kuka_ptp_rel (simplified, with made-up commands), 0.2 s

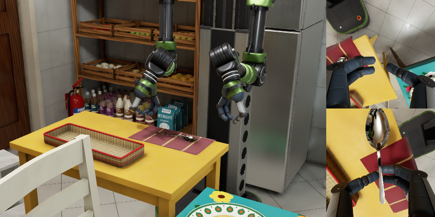R joints -31 4 106 -33 -86 -137, 485 -59 80, -3 -9 -100, -94 34 0, 4, tips 0 -11 129, 12 10 131, -12 10 130. L joints 2 -2 121 -34 -96 -130, 455 293 121, 0 0 -100, 46 89 0, 21, tips 0 20 129, 12 -18 131, -12 -18 131. Torso joints 646. Base. Camera 1774 866 666, -79 -52 -33, -55 84 0

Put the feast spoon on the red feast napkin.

R: PTP_REL {A1 -5.61, A2 0.73, A3 -0.82, A4 1.05, A5 1.18, A6 -1.85}
R: GRIP(0.0)
L: GRIP(20.7)
